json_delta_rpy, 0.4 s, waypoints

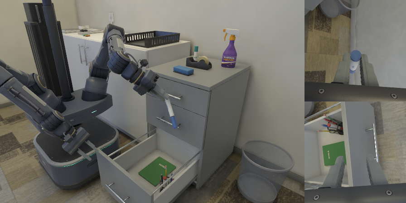R 478 -132 449, 42 45 -79, -2 -87 -50, 36. L 691 108 713, 59 50 -63, 75 -6 66, 16. Camera 1157 -440 1041, -63 64 -43, 72 70 -1

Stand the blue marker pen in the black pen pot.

{"right": {"position": {"x": 14.2, "y": 15.7, "z": -79.3}, "rotation": {"roll": 4.6, "pitch": -3.7, "yaw": -1.4}}, "left": {"position": {"x": 2.9, "y": -1.0, "z": -100.6}, "rotation": {"roll": 11.0, "pitch": 14.8, "yaw": -17.2}, "grip": 0.00}}
